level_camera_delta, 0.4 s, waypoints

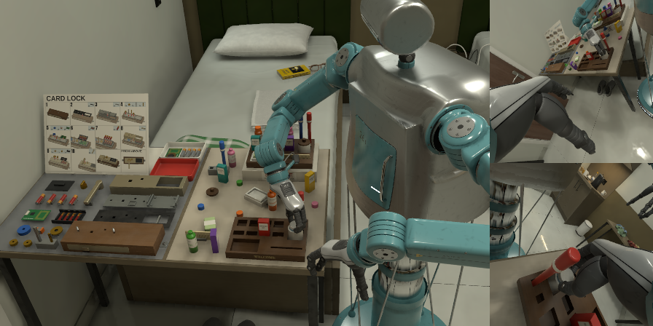R 58 986 1137, 1 100 -1, 40 -1 -91, 27, tips 15 25 125, 24 67 126, 7 67 125. L 125 810 743, 0 100 0, 72 0 -69, 96, tips 15 12 123, 21 -106 124, 4 -106 125. Base. Camera 1854, -5 55 83, 100 9 0

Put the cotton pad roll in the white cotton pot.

R500500500500499500503t500499500i500502500m500502500 L500500500
